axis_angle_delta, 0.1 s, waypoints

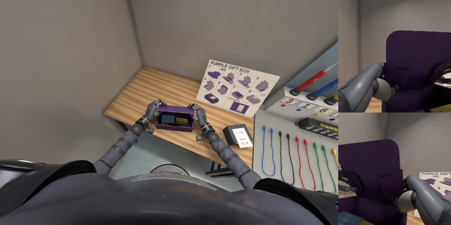R 515 -83 110, 60 68 -42, 62 -5 79, 0, tips 14 48 118, 18 63 124, 3 62 124, -12 62 122, -28 61 109. L 519 72 118, 56 -66 -50, -70 -6 -71, 7, tips 13 -41 121, 27 -63 125, 5 -64 125, -13 -64 122, -27 -61 109. Base. Head 5 59. Camera 117 5 724, 52 5 -86, 9 -100 0

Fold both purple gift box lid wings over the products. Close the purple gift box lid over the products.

right position: -0.2 0.1 -0.7; rotation: -0.47 0.88 0.08 0.9; thumb: 0.6 2.3 -1.3; index: 0.2 -2.1 -0.9; middle: 0.1 -1.0 -0.4; ring: 0.0 -0.7 -0.2; little: 0.0 0.0 0.0
left position: 0.0 3.6 0.1; rotation: 0.73 -0.47 0.50 0.4; gripper: 3.0; thumb: 0.3 1.6 0.3; index: -0.4 -0.4 0.0; middle: 0.0 -0.5 0.0; ring: 0.0 -0.5 0.0; little: 0.0 -0.9 0.0
base: 0.0 0.0 0.0
head: 0.7 -0.7
